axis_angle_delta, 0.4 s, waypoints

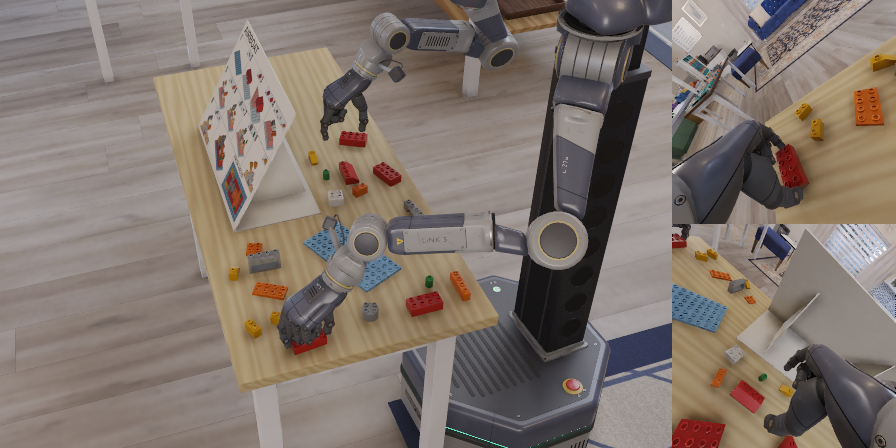R 335 -272 113, 0 0 -100, 100 0 0, 48, tips 15 4 124, 15 90 125, 6 44 74, -10 40 66, -21 39 60. L 588 183 23, 1 0 -100, -100 -5 -1, 40, tips 15 -8 125, 15 -84 126, 6 -44 74, -10 -40 66, -22 -39 59. Base. Camera 861 1092 1111, -26 -71 -66, -93 36 -2

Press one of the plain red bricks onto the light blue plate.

right position: 0.0 0.0 0.0; gripper: 4.7; thumb: 0.0 0.0 0.0; middle: 0.1 0.0 0.0; ring: 0.0 0.0 0.0; little: 0.0 0.0 0.0
left position: -0.1 0.0 0.7; rotation: -0.64 0.35 -0.68 0.7; gripper: 2.3; thumb: 0.2 -3.2 -0.6; index: 0.3 3.2 -0.7; middle: 0.0 0.0 -0.6; ring: 0.0 0.0 -0.5; little: 0.1 -0.1 -0.4
base: 0.1 0.0 0.0
